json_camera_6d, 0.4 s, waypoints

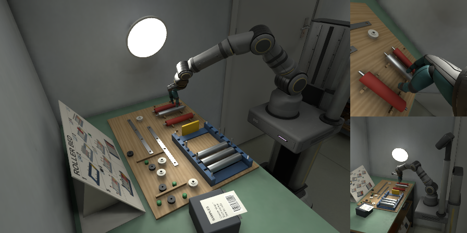R -1 -66 1086, 10 88 46, -46 -37 81, 21, tips 13 16 104, 13 62 106, 5 37 62. Base. Camera 647, -4 -83 -55
{"arm": {"position": [-0.001, -0.066, 1.086], "rotation": [-0.881, 0.294, -0.371, -0.463, -0.369, 0.806], "gripper": 0.021, "thumb": [0.013, 0.016, 0.104], "index": [0.013, 0.062, 0.106], "middle": [0.005, 0.037, 0.062]}, "base": [0.000, 0.000, 0.000]}

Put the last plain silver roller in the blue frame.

{"arm": {"position": [-0.024, -0.055, 1.148], "rotation": [-0.878, 0.293, -0.379, -0.476, -0.438, 0.763], "gripper": 0.021, "thumb": [0.013, 0.016, 0.104], "index": [0.013, 0.062, 0.106], "middle": [0.005, 0.037, 0.062]}, "base": [0.000, 0.000, 0.000]}
